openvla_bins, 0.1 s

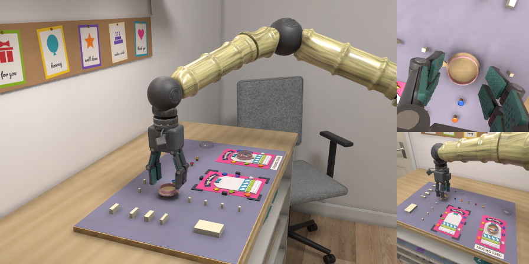R -81 123 990, 1 95 31, -93 -11 35, 62. Camera 498, -1 -95 -31

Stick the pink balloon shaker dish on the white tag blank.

128 130 129 128 128 128 141
